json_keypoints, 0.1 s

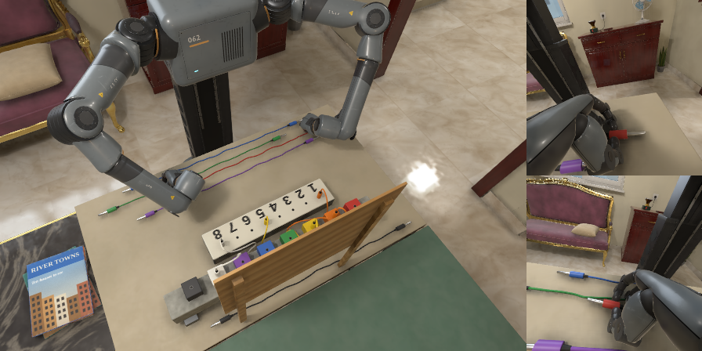R 295 -298 839, -3 -42 -91, -96 26 -9, 0, tips 17 40 106, 26 65 107, 6 44 67, -13 40 59. L 292 316 838, -4 42 -91, 96 27 9, 2, tips 17 -31 107, 25 -55 109, 6 -45 64, -13 -42 57. Base. Camera 931 -296 1896, -44 26 -86, 47 88 3
{"right": {"points": [298.9, -247.6, 948.0, 304.7, -301.0, 840.3, 285.5, -295.8, 838.5], "thumb": [17.4, 40.0, 105.7], "index": [25.6, 64.9, 107.1], "middle": [5.6, 44.0, 66.8], "ring": [-13.3, 40.3, 59.3]}, "left": {"points": [296.8, 265.6, 947.3, 303.0, 318.9, 839.4, 281.9, 313.0, 837.5], "thumb": [17.4, -31.4, 106.8], "index": [24.7, -55.3, 109.0], "middle": [5.6, -44.6, 63.5], "ring": [-13.5, -42.2, 57.0]}, "base": [0.0, 0.0, 0.000]}

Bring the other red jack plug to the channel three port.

{"right": {"points": [300.5, -248.0, 948.4, 307.1, -301.4, 840.7, 287.9, -296.2, 838.8], "thumb": [20.4, 55.6, 96.6], "index": [24.7, 49.4, 99.6], "middle": [5.6, 44.0, 65.7], "ring": [-13.3, 41.3, 58.4]}, "left": {"points": [297.4, 264.6, 949.1, 302.4, 317.7, 841.2, 283.2, 312.4, 839.5], "thumb": [20.4, -51.9, 97.3], "index": [23.7, -37.3, 96.0], "middle": [5.6, -44.6, 64.5], "ring": [-13.5, -42.2, 58.0]}, "base": [0.1, 0.0, 0.000]}
